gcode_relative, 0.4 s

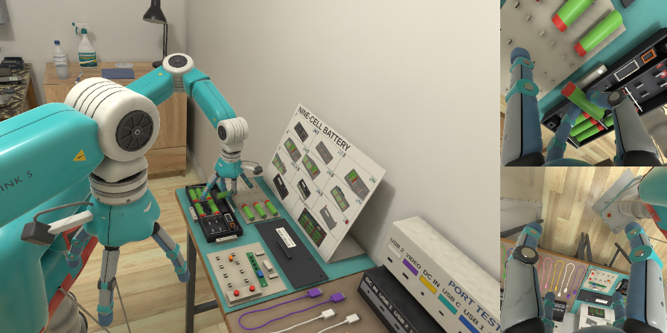R 345 -238 329, 0 0 -100, 0 100 0, 126, tips 0 -73 123, 72 0 123, 0 72 123, -72 0 123. L 428 319 56, 0 0 -100, 54 -84 0, 13, tips 0 13 123, 85 0 118, 0 -13 122, -79 0 121. Base. Camera 484 -544 699, 1 85 -53, 99 6 11

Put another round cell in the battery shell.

T2 G91 G1 X-14.2 Y-12.9 Z0.6 A0.1 B-0.1 C-36.7 S0.0
